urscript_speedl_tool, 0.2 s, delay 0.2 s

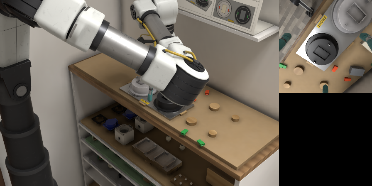R 83 735 1169, 5 100 0, 64 -4 77, 175, tips 0 -96 200, 83 48 200, -83 48 200. Base. Camera 1688, -1 55 84, 100 2 0

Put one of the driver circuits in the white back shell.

speedl(in_tool([0.076, 0.045, -0.007, -0.27, -0.25, -0.20]), a=5)
rq_move(37)
set_thumb([0.000, 0.035, -0.002])
set_index([-0.028, -0.017, -0.001])
set_middle([0.027, -0.017, -0.001])
set_base([0.000, 0.000, 0.00])
